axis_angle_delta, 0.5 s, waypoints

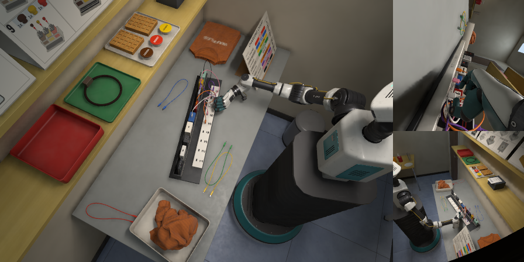R 548 -375 69, 91 6 -40, -3 100 9, 14, tips 18 26 107, 17 67 108, 7 43 74, -10 40 66, -22 39 60. Base. Camera 542 465 1352, 5 -45 -89, -99 -16 2

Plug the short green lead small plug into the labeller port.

position: -7.2 2.7 6.7; rotation: 0.36 -0.07 0.93 6.4; gripper: 1.3; thumb: 0.0 0.1 -0.1; index: 0.0 0.0 0.0; middle: 0.0 0.0 0.0; ring: 0.0 0.1 -0.1; little: 0.0 0.0 -0.1
base: 0.0 0.0 0.0
